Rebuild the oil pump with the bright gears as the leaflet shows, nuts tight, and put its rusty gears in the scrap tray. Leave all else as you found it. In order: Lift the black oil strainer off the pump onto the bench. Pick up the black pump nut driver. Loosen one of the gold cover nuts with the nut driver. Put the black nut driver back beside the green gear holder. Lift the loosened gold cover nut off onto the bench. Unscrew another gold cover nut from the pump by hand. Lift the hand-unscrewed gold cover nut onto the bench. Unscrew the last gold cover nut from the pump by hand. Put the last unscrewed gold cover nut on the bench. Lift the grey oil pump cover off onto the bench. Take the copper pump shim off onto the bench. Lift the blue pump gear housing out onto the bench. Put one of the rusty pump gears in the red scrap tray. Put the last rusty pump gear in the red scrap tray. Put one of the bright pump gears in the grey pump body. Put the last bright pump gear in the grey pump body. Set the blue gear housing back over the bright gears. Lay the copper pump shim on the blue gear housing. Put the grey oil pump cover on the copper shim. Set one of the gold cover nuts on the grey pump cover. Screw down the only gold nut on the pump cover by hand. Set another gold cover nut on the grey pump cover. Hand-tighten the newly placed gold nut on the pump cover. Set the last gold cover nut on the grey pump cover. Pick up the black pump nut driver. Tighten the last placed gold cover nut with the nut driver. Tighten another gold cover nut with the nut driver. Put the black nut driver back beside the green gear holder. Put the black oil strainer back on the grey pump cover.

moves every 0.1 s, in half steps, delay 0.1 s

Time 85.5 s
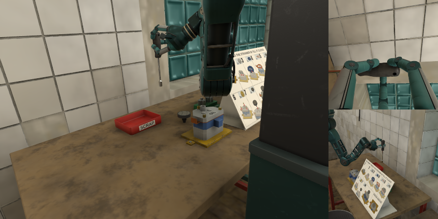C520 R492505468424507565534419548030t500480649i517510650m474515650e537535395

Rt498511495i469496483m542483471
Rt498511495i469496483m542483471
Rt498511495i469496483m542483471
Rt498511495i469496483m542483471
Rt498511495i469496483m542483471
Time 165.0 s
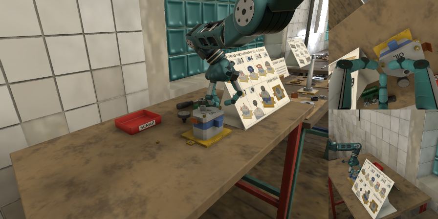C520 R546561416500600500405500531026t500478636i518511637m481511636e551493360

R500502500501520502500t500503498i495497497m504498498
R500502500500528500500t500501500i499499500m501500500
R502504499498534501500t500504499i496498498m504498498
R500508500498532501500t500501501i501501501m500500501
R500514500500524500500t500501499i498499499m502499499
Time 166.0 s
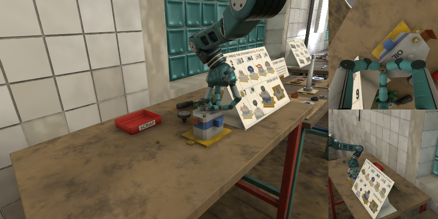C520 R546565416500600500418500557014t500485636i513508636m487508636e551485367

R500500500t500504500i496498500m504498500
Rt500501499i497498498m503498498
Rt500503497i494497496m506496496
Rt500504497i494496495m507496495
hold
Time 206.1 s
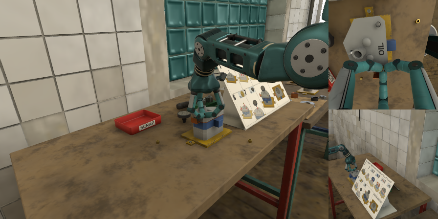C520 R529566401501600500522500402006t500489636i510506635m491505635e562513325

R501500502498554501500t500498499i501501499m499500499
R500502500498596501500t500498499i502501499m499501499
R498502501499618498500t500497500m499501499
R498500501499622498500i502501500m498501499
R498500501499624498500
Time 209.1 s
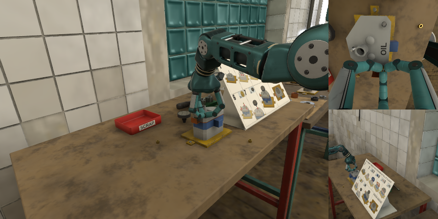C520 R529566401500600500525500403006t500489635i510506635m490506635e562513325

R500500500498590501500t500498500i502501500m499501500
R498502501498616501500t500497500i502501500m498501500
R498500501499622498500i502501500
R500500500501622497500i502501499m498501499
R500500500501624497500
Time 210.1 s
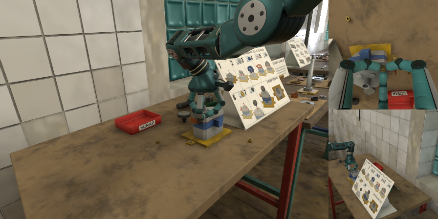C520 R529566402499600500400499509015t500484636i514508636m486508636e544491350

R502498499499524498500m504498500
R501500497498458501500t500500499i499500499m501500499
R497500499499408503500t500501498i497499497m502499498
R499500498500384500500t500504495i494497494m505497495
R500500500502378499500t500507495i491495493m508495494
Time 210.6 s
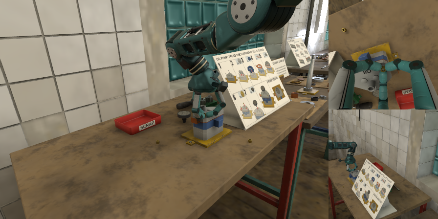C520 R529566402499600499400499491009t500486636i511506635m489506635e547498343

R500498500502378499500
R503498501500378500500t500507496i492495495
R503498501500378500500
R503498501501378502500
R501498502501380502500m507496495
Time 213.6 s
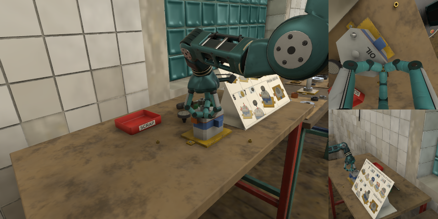C520 R529566401500600499477499403005t500489635i510506636m491505634e559511327

R501498502503416501500t500502498i496498497m503498498
R501498502503460501500t500499500i499500500m500500499
R501500502500520500500i501500500m499500500
R501500502497574499500t500498500i501501500m499501500
R498500501499608498500t500498499i502501499m499501499
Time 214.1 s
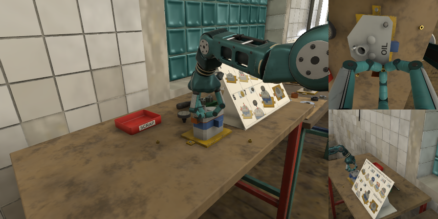C520 R529565401500600500512500401008t500487636i511506637m489506635e561512326

R498502501499620498500t500497500i502501499m498501499
R500502500501624497500i502501499m498501499
R500500500501624497500m499501500
R500498500501624497500
R500498500499624498500m499500501
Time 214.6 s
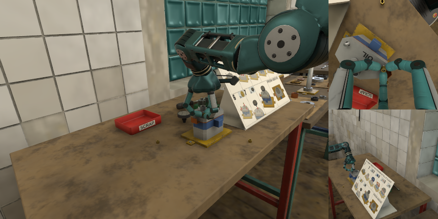C520 R529566402499600500420499440014t500484636i513508635m487507634e550503337

R502500499497624499500t500499501i501501501m499501502
R504500499497622499500t500500501m498501502
R504498499498592497500t500505501i497498501m503498502
R504496499498548497500t500505500
R501498497i496498500m504498500
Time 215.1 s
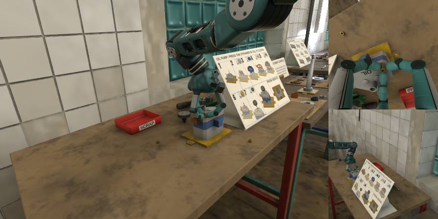C520 R529566402500600500404500529012t500486637i513507637m487507637e544487353

Rt500501498i499499498m501499498
Rt500502497i496498496m503498496
Rt500503497m504498496
Rt500504497i495497496m505497496
R498500501501470502500
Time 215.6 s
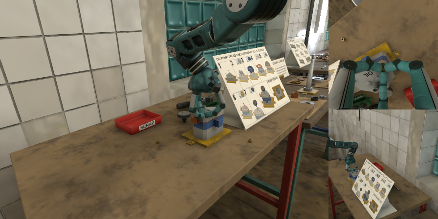C520 R529566401500600499405500532007t500488635i510506635m490506635e544487353

R498500501501424502500t500505498i495497497m505497497
R498498501501390502500
R500498500500380500500t500506497i494496496m506497496
R500500500502376499500t500506496i493496495m507496495
R500500500502378499500i492495495
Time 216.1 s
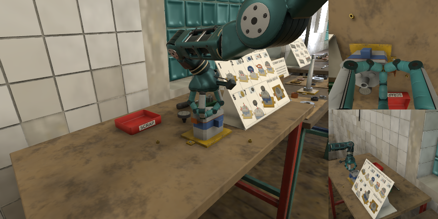C520 R529565401499600499409499458005t500489636i510506635m491505635e550503338

R500500500502378499500i493496495
R500500500501378502500m506496495
R502500499501380502500
R502500499501382502500
R501500502502408499500t500503498i497498498m503498498
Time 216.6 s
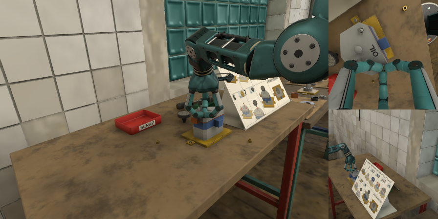C520 R529565401500600499494499400005t500489635i510506635m491505635e561512326

R501500502502450499500t500500501i500500501m501500500
R500500500500508500500t500499500i501500500m499500500
R500502500498564501500t500498500i501501500m499501500
R500502500500602500500t500498499i502501499m498501499
R498500501502618499500t500497499i502501499m498501499
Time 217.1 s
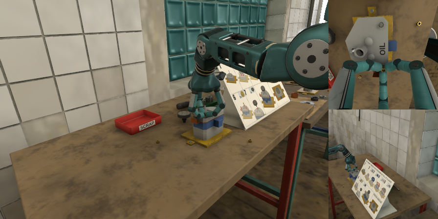C520 R529565401500600499497499400009t500487636i511507635m489506636e559511327

R498500501502622499500i502501500
R499498503499624498500t500498500m498501500
R501498502499624498500i501501501m498501501
R500498500499622498500t500499501
R500500500499622498500t500499501m499501501
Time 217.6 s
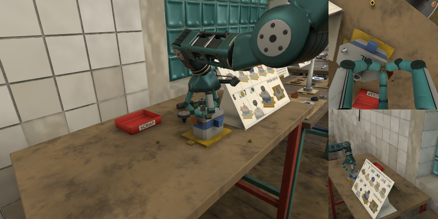C520 R529565402499600500411499455014t500484635i513508635m487508635e548501340

R500498500499622498500
R500498500499602498500t500505501i497498501m503498501
R503498501499556498500t500505500
R503498501500498500500t500505500i496498500m504498500
R500500500498436501500t500499500i498499500m504497500
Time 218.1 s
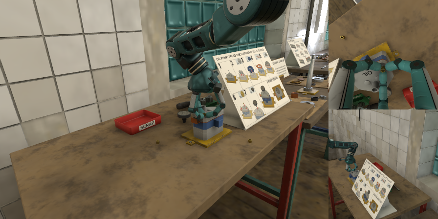C520 R529566402500600500405500530010t500487637i512507637m489507637e544489352

R499500498498396501500i500500499m504497500
R499500498500380500500t500499499m502499500
R502500499502378499500t500505497i496498497m502499497
R502500499502378499500t500508496i491495495m506497494
R502500499501378502500t500509495i489493492m509495492
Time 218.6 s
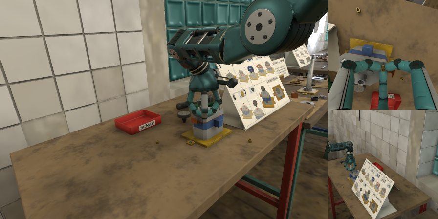C520 R529565402500600499418500443007t500488636i511506636m491505636e551505335

R502498499501378502500
R502498499501380502500
R500496500501382502500
R501496502501400502500m508495494
R501494502501442502500
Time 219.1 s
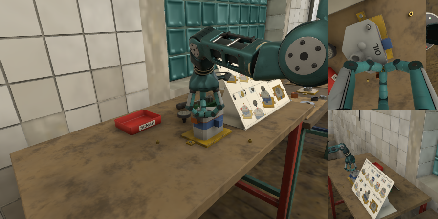C520 R529565401501600500509500400005t500489636i510506635m492505635e562512326

R500492500
R500490500t500506496i491496494m507496495
R500492500500500500500t500505497i493497496m505497497
Ri493497496
Ri493497496
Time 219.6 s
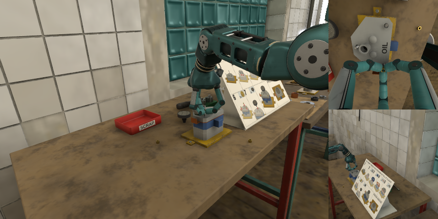C520 R529563402500600500525500403005t500489636i510506636m492505636e562513326

Ri493497495
hold
R499494498
R498482494i492497495
R495478482500498500500i492497495
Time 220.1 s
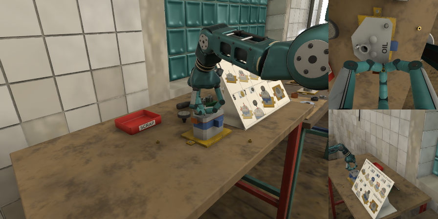C520 R529562402500600500525500403005t500489636i510506636m492505636e562513325

R486490459500496500500i492497495
R478510435500494500500t500505496i492497495
R474534419500494500500i492497495
R470552414500494500500i492498495
R470562414i492498495
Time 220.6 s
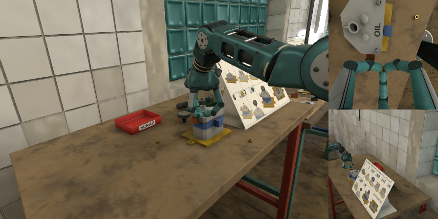C520 R525564388500600501529501404005t500489636i510506636m492505636e565517314

R473566417499498498500i492498495
R474566423497496499500i492498495
R477560431498494501500i492498495
R482552442500492500500i492498495
R486544454500492500500i492498495
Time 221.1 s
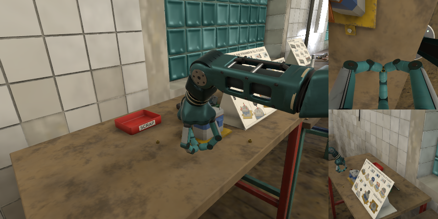C520 R518580368501600500533500405005t500489636i510506636m492505636e569519303

R489536469500494500500i492498495
R494530480498496501500i492498495
R496520491i492498495
R499514496i492498495
R500512500i492498495
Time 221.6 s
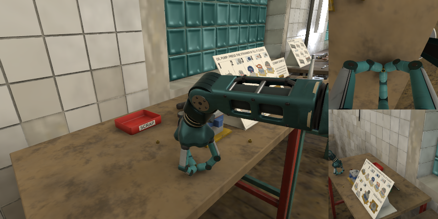C520 R516587362501600500536499407005t500489636i510506636m492505636e570519302

R500508500i492498495
R498504501i492498495
Rt500505497i492498495
Ri491498494m506497496
R500502500t500506497i490497494m507497496
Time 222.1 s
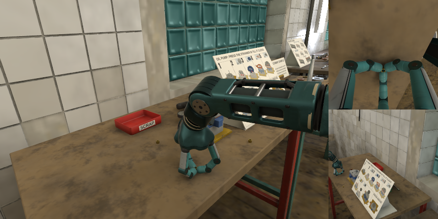C520 R516589362501600500536500407005t500489636i510506636m492505636e570519302

Rt500504498i494498497m504498498
Rt500501500i499500500m501500500
Rt500499500i501500500m499500500
Rt500498500i501501500m499501500
Rt500498500i502501500m498501500
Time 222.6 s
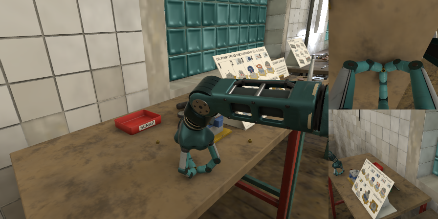C520 R515589362501600500536500407008t500487636i511507636m491505636e570519302

Rt500497500i502501500m497501500
Rt500492501i507504500m491505500
Rt500486502i512507500m486508500
Rt500485502i512507501m486508501
Rt500488502i507504501m492504501
Rt500492501i500500501m499500501
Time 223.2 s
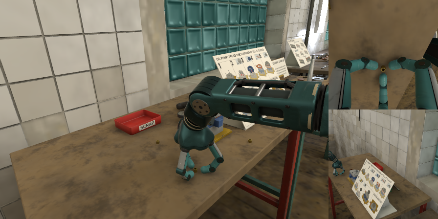C520 R516589362501600500536500407035t500474636i523513636m477513636e570519302

Rt500491501i500500501m500500501
Rt500499501i498499501m502499501
Rt500502500
Rt500505500
hold
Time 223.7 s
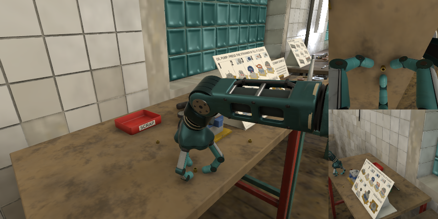C520 R515588362501600500536500407037t500470636i522513637m478513636e570519302

Rt500505500i499500500
Rt500503499i496498498m504498498
Rt500505498i492495496m508495496
Rt500506497i490494494m511494494
Rt500500502i503502502m497502502
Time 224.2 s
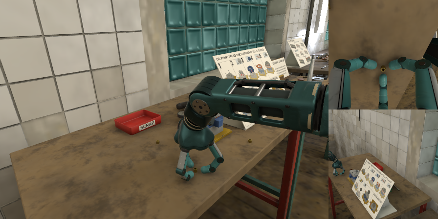C520 R516589362501600500536500407025t500476635i516510634m483510634e570519302

hold
Rm493504504
Rt500497502
Rm498501501
R500498500t500499501m499500501
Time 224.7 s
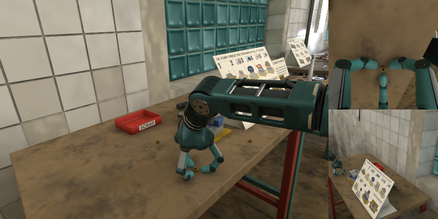C520 R516589362501600500536500407030t500477636i520512636m480512636e570519302

R500484500
R501468504t500500501i500500501
R502448511502504499500t500501500i499500500
R506436523502510499500m501500500
R511428545500520500500
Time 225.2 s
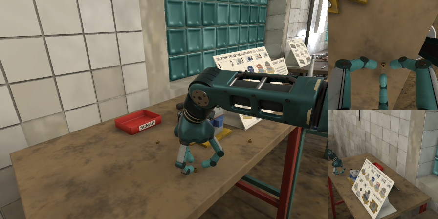C520 R516581363501600501535500406031t500476637i521512637m479512637e570519302

R517428568498530501500
R522434586500536500500
R526444596500542500500
R528454602500544500500
R529460603500544500500
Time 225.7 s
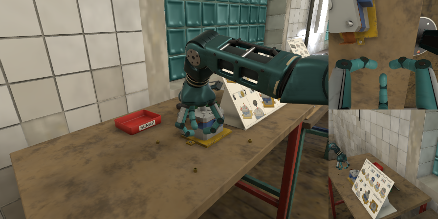C520 R521565382500600500506500400030t500477637i520512637m480512637e562516315

R529464606501540497500
R528468602501536497500
R525476594500530500500
R522488582500522500500
R519500567502516499500
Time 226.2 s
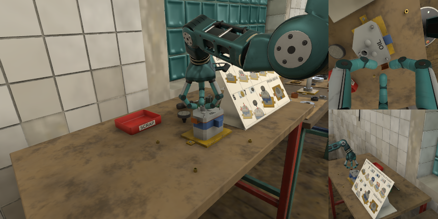C520 R528557408500600499474499403030t500477637i520512637m480512637e555506336

R513510547502510499500
R507522524
R501526509
R500528500
R500526500
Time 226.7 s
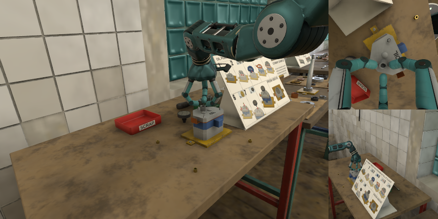C520 R531561416501600499468499405030t500477637i520512637m480512637e554502341

R500522500
R500516500t500504500i496498500m504498500
Rt500505500i495497500m505497500
hold
Rt500504500i495497500m505497500
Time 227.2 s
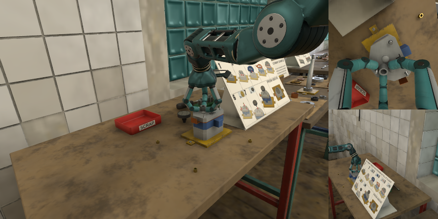C520 R531565416500600499468500405022t500480637i517510637m483510637e554502341

Rt500504500i495497500m505497500
Rt500504500i495497500m505497500
Rt500502499i500500499m501500499
Rt500505496i491495493m508495494
Rt500512490i483490484m517490485
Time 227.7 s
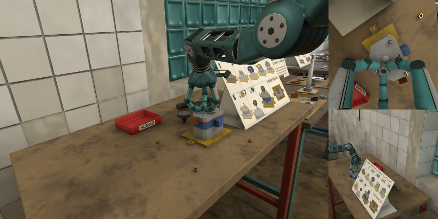C520 R531565416500600500469500405015t500484637i514508637m487508637e554502341

Rt500515488i478487480m521488480
Rt500512491i482490485m517490485
Rt500511492i483490486m517490486
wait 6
R498486501
R500474500
R500462500t500512491i481490485m518490484
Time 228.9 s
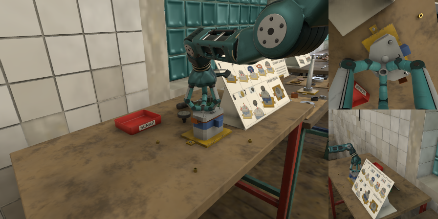C520 R531563416500600500469500405013t500485636i513508636m488507636e554503341

R499456498
R492454488t500514489i479488482m520489481
R480456475t500515488i478487479m522488479
R467470455500496500500t500516487i477487478m523487477
R456486438500494500500
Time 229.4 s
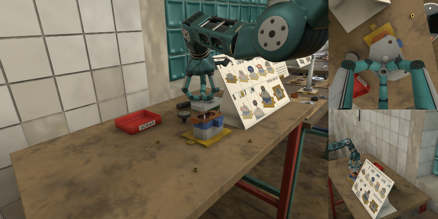C520 R527553412500600500469500405013t500485636i513508636m487507636e553504338

R447502425
R444508422499496498500
R443516420
R444520422498500501500
R444522422498504501500
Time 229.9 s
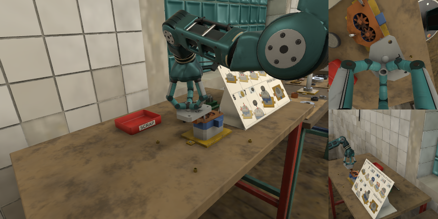C520 R513556392500600500472500404013t500485636i513508636m488507636e550509326

R444522422498508501500
R443524423499508498500
R446524423499508498500
R444524422500508500500
R444524422498508501500
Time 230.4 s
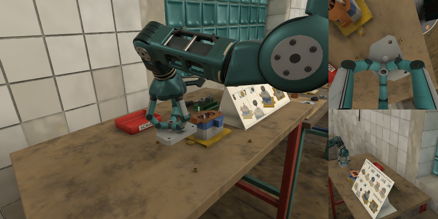C520 R498563373501600500465500406013t500485636i513508636m488507636e546510317

R446526423
R445526426
R448530427
R447532429500496500500
R453534435500494500500
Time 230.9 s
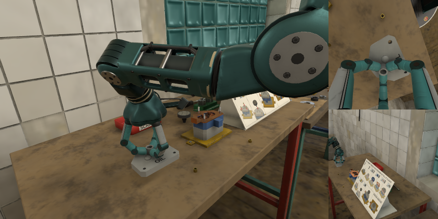C520 R485570354501600500464500407013t500485636i513508636m488507636e539509311

R460534445498492501500
R470534455498494501500
R476534465498494501500
R485532478
R489528488
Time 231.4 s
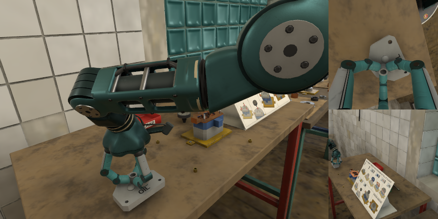C520 R477580343500600500469500405013t500485636i513508636m488507636e533506308

R496522493
R498514497500500500500
R500510500
R500508500
hold
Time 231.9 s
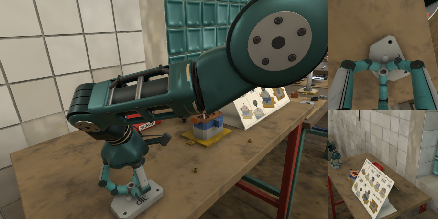C520 R476584342500600499469500405013t500485636i513508636m488507636e530504308

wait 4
R503500501
hold
R502500499
hold
hold
R500502500t500508494i487493490m514493489
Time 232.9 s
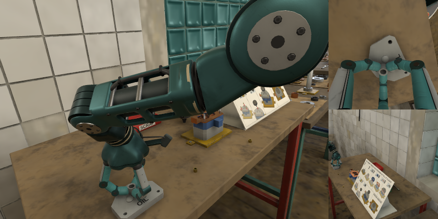C520 R476585342500600499469499405013t500485636i513508636m488507636e530504308

Rt500500499i499500500m501500500
Rt500499500i501500500m499500500
Rt500498500i501501500m498501500
Rt500498500i502501500m498501500
Rt500497500i502501500m498501500
Rt500492500i507504500m493504500
